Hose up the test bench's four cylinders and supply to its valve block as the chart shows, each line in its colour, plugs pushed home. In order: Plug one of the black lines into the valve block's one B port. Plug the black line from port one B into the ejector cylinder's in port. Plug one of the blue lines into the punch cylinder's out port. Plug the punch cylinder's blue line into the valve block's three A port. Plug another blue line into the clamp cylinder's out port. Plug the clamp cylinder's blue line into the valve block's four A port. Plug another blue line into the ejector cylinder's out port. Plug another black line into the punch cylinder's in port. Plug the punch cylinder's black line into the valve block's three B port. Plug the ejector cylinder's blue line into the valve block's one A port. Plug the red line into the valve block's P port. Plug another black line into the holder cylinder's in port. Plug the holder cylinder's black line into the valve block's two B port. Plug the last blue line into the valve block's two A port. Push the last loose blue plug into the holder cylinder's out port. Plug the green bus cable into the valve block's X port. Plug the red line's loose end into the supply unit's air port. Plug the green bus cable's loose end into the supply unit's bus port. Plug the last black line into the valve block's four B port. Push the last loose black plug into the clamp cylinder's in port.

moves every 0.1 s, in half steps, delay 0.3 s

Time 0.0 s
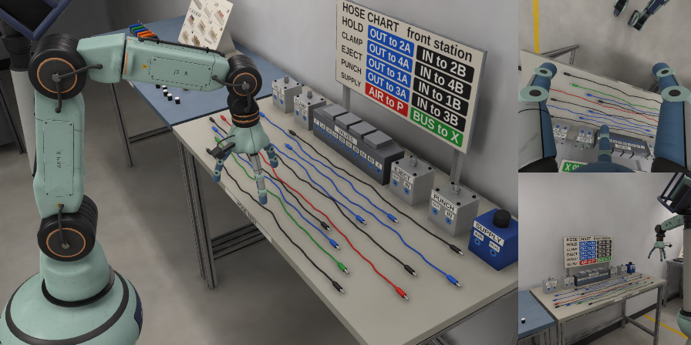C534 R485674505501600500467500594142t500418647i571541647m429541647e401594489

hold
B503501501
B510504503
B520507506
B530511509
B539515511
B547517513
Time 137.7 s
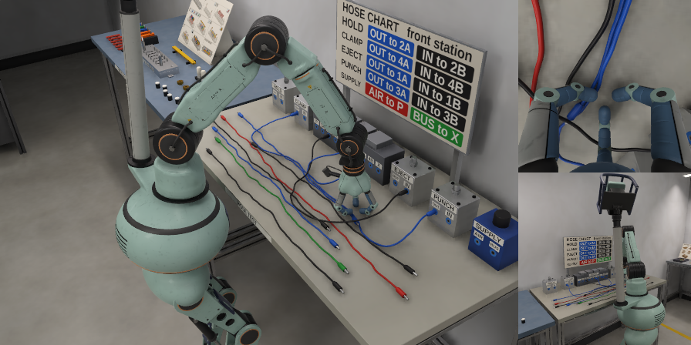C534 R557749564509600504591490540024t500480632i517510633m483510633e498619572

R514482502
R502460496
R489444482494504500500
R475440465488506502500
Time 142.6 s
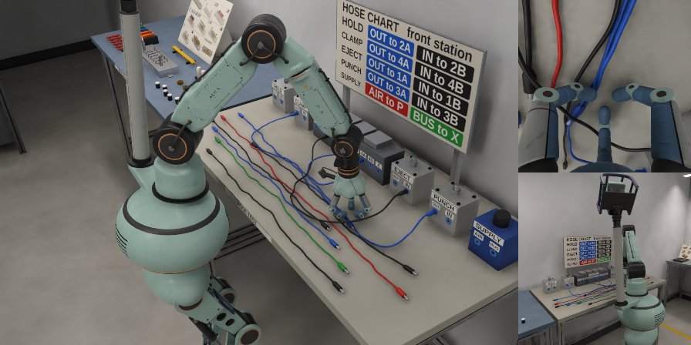C534 R553749561508600503593491535024t500479633i517510633m483510633e497618571

R522504509t500501502
R524504511
R524506511
R520506509
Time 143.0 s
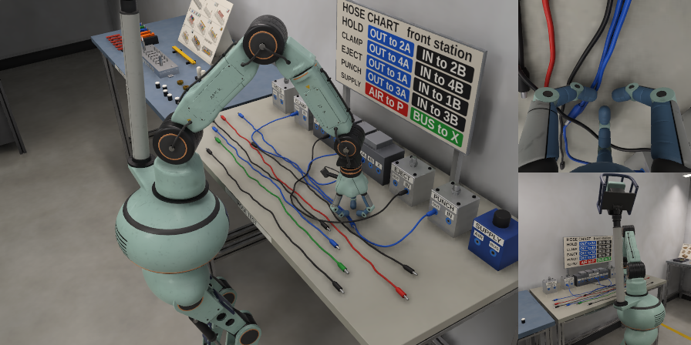C534 R554749562508600503593492535024t500480632i517510633m483510633e498618572

hold
R506506502
hold
hold
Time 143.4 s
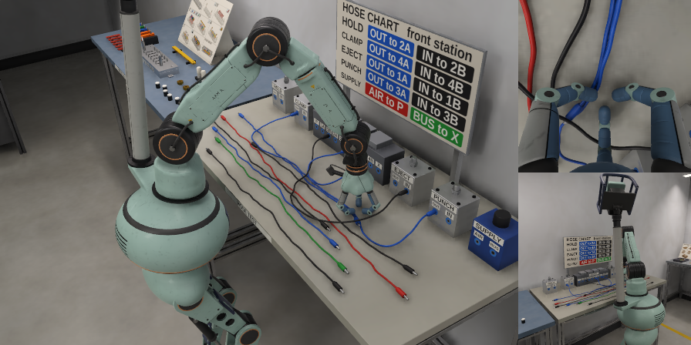C534 R559749564508600503593492535023t500480633i517510633m483510633e499620573

hold
R504504500502500498500
R504502500
R504498502t500499501
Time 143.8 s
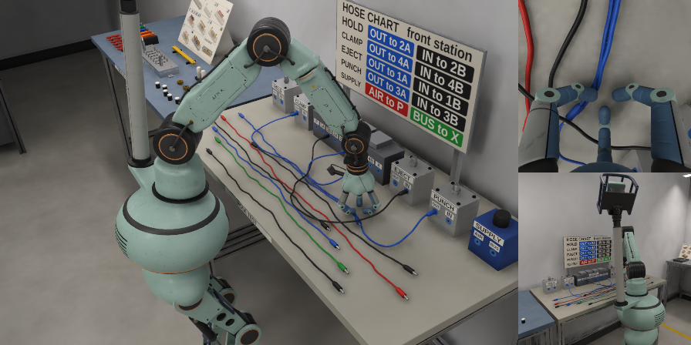C534 R559749564508600503593492535023t500480633i517510633m483510633e499620573

R502494502
R502492506
R500494510t500500499
R500496508
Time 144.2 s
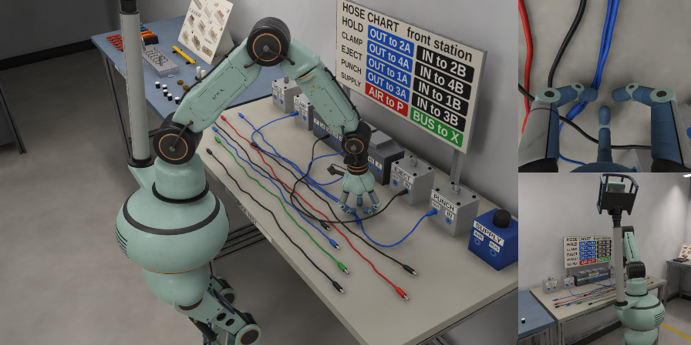C534 R559749564508600503593491535024t500480634i517510633m483510633e499620573

hold
hold
hold
hold
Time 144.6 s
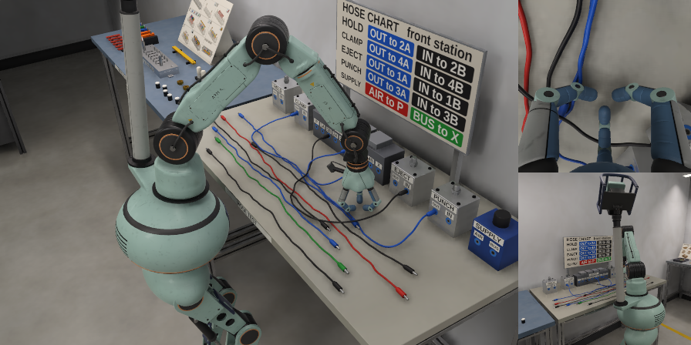C534 R559747566509600503593491535024t500480633i517510633m483510633e498619574

hold
hold
hold
hold
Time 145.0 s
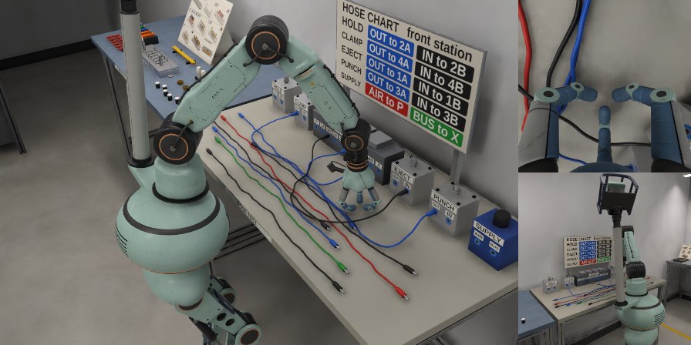C534 R559747566509600503593491535024t500480633i517510633m483510633e498619574

hold
hold
R482494499498492504500
R462486501496484510500
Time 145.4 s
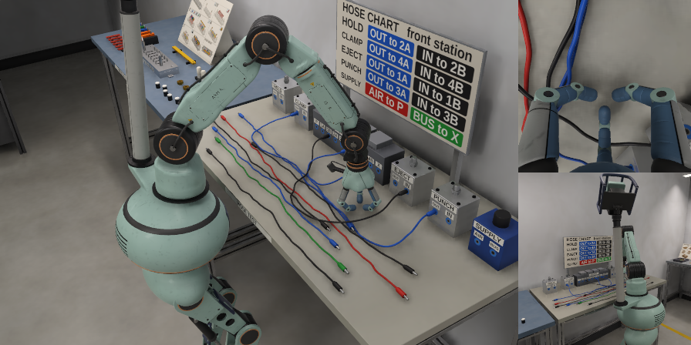C534 R559747566509600503593491535024t500480633i517510633m483510633e498619574

R446486502496482512500
R442492502496484510500
R454502503498490506500
R470512503
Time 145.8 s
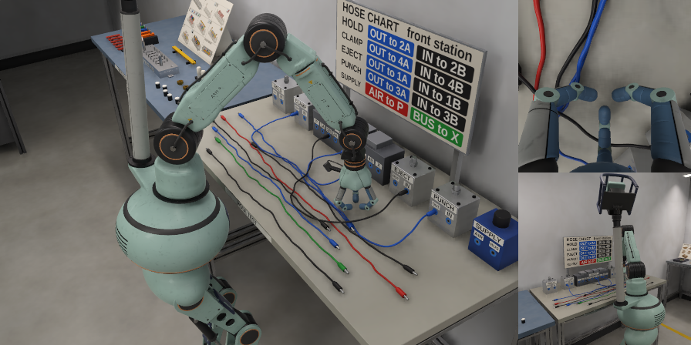C534 R557746566506600503592493539024t500480633i517510633m483510633e496617574

R488518502
R496520500
R500514500
hold
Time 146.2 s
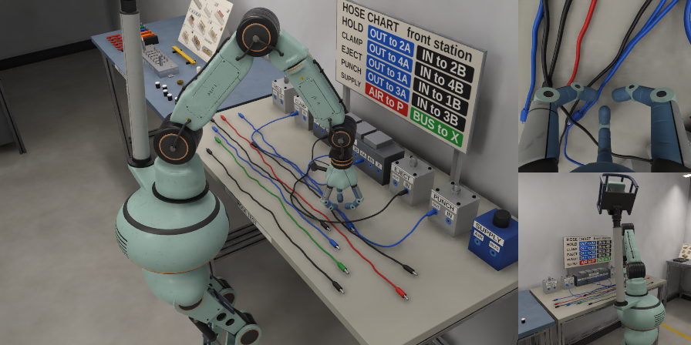C534 R545746566501600501588499548024t500480633i517510633m483510633e493614575

R500500500
hold
Rt500505500i496497500m504498500
R498500498498498500500
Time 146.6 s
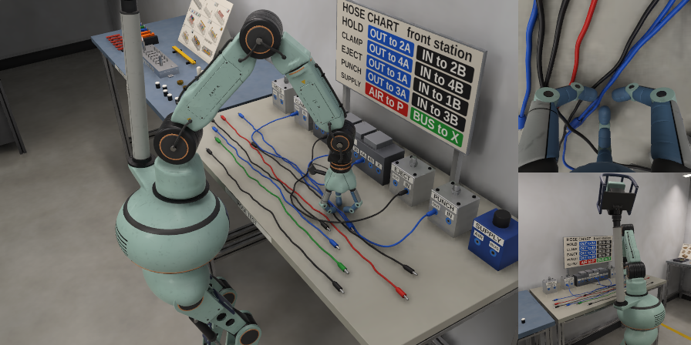C534 R545749566500600501588499548024t500480633i517510633m483510633e495616575

R496500498t500505500i496497500m504498500
R496500498t500504500i496498500m504497500
R496502498500500502500t500504500i496498500m504497500
R496502498t500504500i496498500m504497500
R496502498t500505500i496497500m505498500
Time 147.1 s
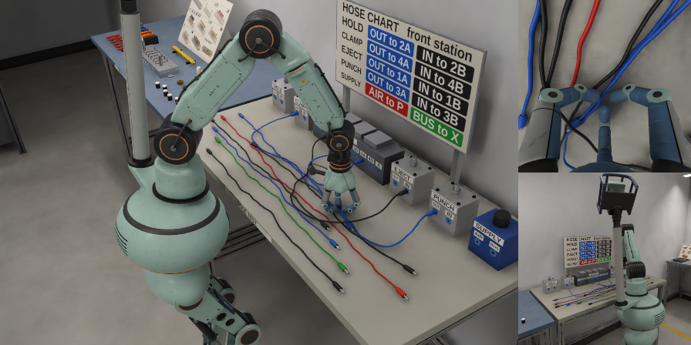C534 R544749566500600500588500548015t500485633i514508633m486508633e494616575

Rt500505500i495497500m505497500
Rt500506499m501499499
R498502500t500501499i494496499
Rt500504497i495497496m506497496
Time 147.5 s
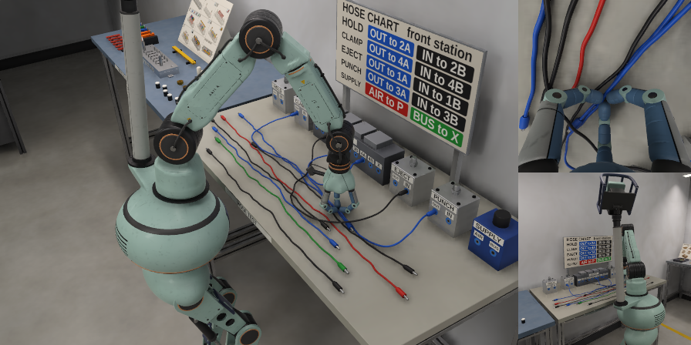C534 R544749566500600500588500548007t500489633i510506633m489506633e494616575

Rt500506496i493495494m509495495
R498500500t500508494i490495492m511493493
R498484498
R498466496
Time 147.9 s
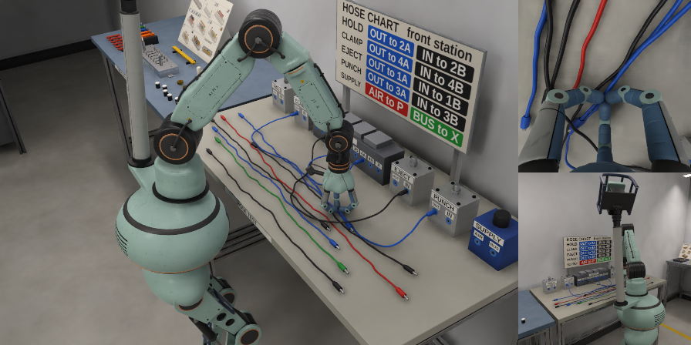C534 R543749566500600500588500548006t500490634i509505635m489507634e494615575

R498456494
R498460496
R500476498
hold
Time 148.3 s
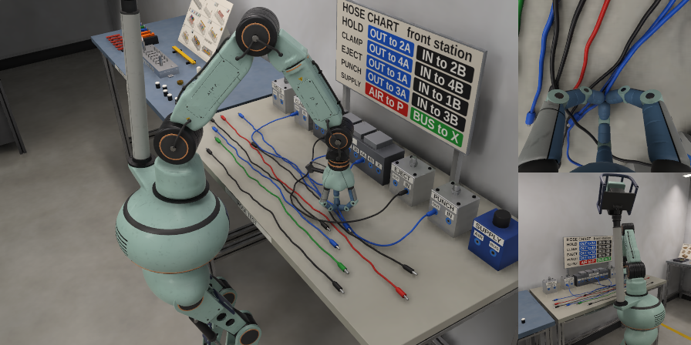C534 R543745565500600500588500548004t500491634i509505634m490505634e492613575

hold
hold
R482498491500508500500
R467496483500516500500
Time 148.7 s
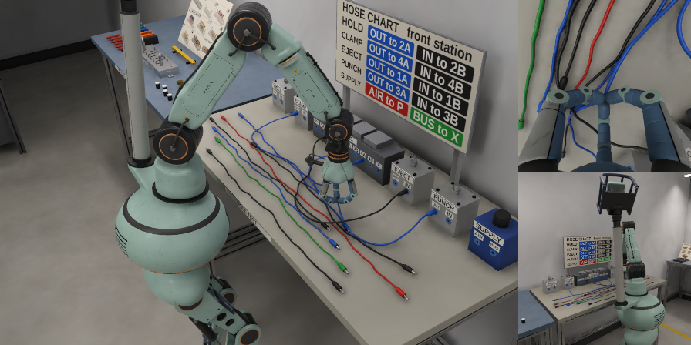C534 R543740565500600500588500548004t500491633i508505634m490504634e488610575

R459498479500520500500
R461504479500520500500
R476516487500514500500
R494526498
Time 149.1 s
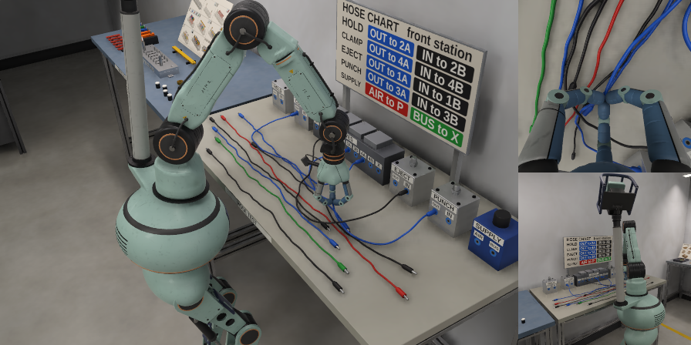C534 R538739562500600500591500541003t500491633i508505634m490504634e486609574

R504532504
R508532506
R508526506
R508520504
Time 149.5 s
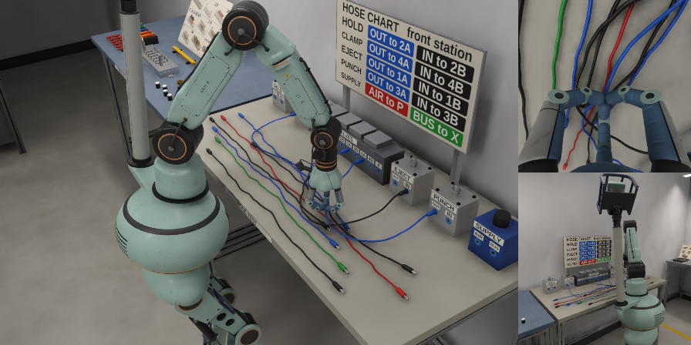C534 R534743560500600500594500534003t500491633i508505634m490504634e486609573

R504512502
hold
hold
Ri491495493m509496493
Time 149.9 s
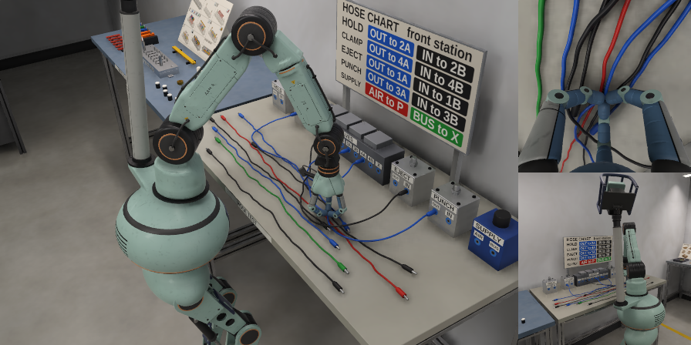C534 R536749561500600500594500534003t500491633i508505634m490504634e491613573

Rt500503497i495497495m505498495
Rt500495499i503501498m498503498
R500496500t500490499i508504499m493506499
R502478500t500489500i509505500m492506500
R506456498498502498500
R521444485494502496500t500498500i503502500
R537442469490500496500m499500500
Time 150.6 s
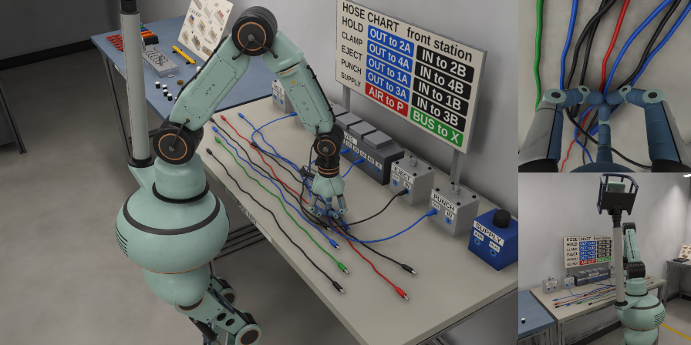C534 R536749561500600500594500534010t500486632i511506632m489506632e491613573

R549450462488502496500
R555458460486502496500
R547468466488502496500
R533476475492502496500
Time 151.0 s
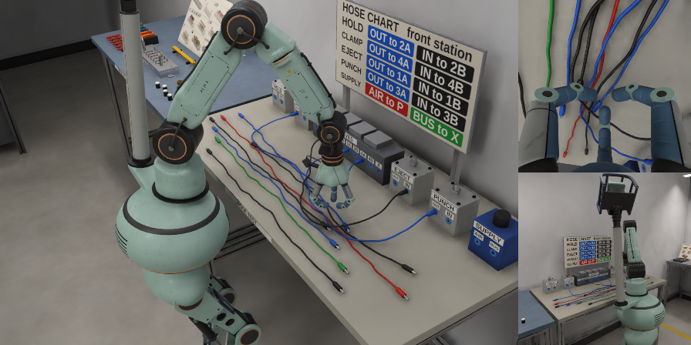C534 R540737558503600496594499533024t500480632i517510632m483510632e485608573

R516488487
R504496494498500498500
hold
hold
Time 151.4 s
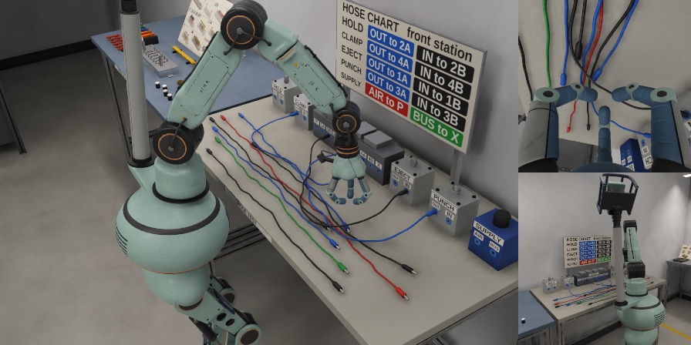C534 R550729550506599488595498532024t500480632i517510632m483510632e485608573

hold
hold
R494522512500502500500
R487544524500504502500
R483556531500506502500
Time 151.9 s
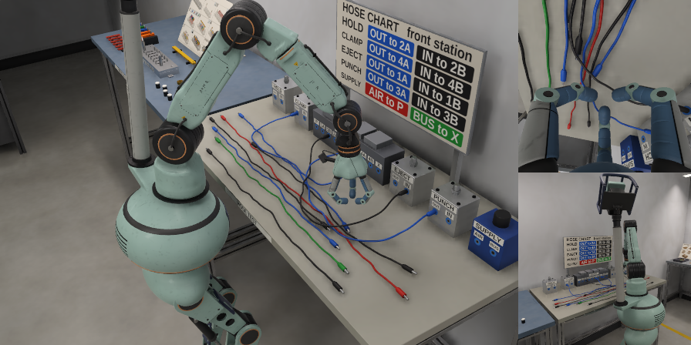C534 R551729549507599487595498532024t500480632i517510632m483510632e485608572

R481562533500506500500
R483554523500504500500
R490544514500502500500
R496538506
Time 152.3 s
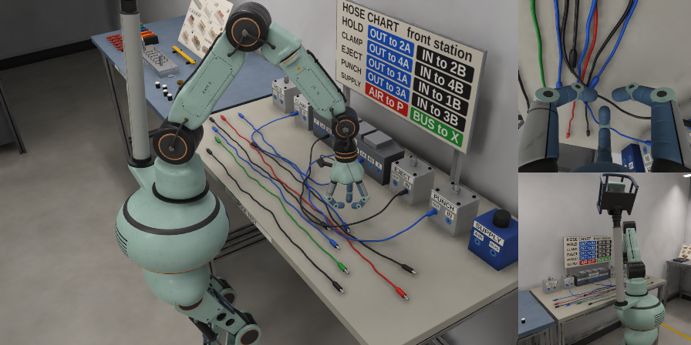C534 R548737554505599487596499529024t500480632i517510632m483510632e488611574

R500532502
R500518500
hold
hold
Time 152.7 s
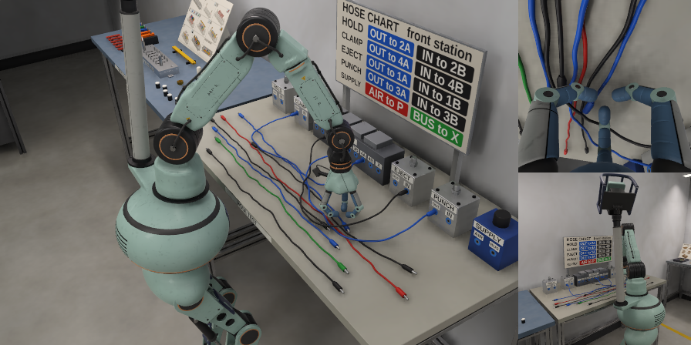C534 R546748557505599487596499527024t500480632i517510632m483510632e494615575

Rt500500501
hold
R500504500500502500500t500499501
R500508500
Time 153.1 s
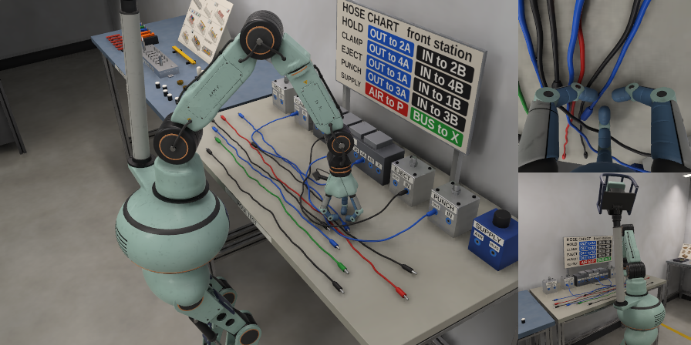C534 R546750557505599487596499527023t500481632i517510632m483510632e495616574

R500500500500500500500i500500501
hold
hold
hold
hold
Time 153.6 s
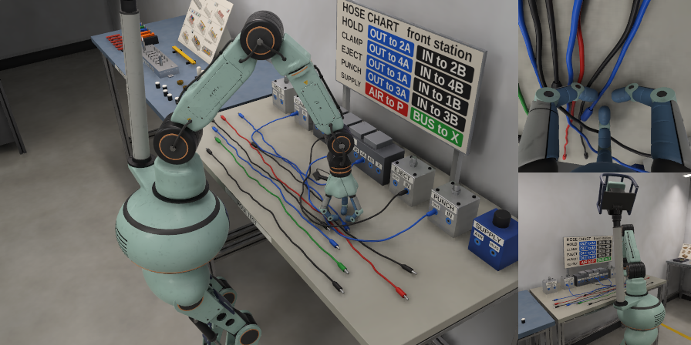C534 R546750557505599487596499526023t500480632i517510632m483510632e495616574

hold
R502500490
R503498480500502498500
R503500476
R501500478
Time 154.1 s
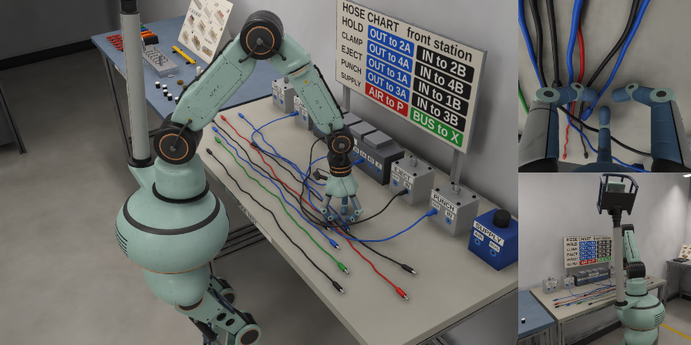C534 R546750557505599487596499526023t500480633i517510632m483510632e495616574

R500500488
hold
hold
hold
